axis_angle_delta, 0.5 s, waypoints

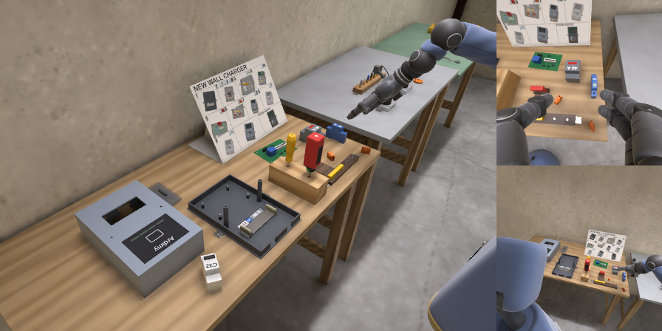R 804 -149 184, 48 32 -82, 42 -90 -10, 81, tips 0 -58 177, 15 46 178, -15 46 178. Base. Camera -64 713 790, 72 -35 -60, -42 -91 2

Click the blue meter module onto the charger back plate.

position: 7.8 -0.3 -5.8; rotation: -0.99 -0.02 0.15 6.5; gripper: 4.8; thumb: 0.0 2.0 0.0; index: 0.0 -1.6 0.0; middle: 0.0 -1.6 0.0
base: 0.0 0.0 0.0
